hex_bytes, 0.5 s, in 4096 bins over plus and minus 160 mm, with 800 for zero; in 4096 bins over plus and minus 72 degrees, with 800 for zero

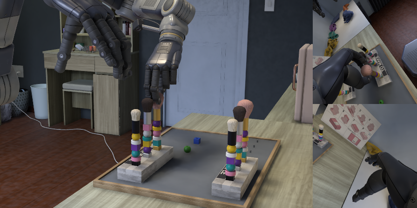R -102 100 704, 0 100 0, 92 0 -38, 96, tips 15 -12 123, 21 106 124, 4 106 125, -13 107 122, -28 104 102. L 4 225 1075, 0 100 1, 35 -1 94, 24, tips 16 -27 124, 23 -67 125, 5 -65 124, -10 -41 57, -22 -41 51. Base. Camera 1198, 0 22 98, 100 -1 0

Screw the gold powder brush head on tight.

7FF8078038008008000008008008008008008008008008008008008008008008007F87F17F18087FBC59E748008008008008008008008008008057EA7F7800800800800800800
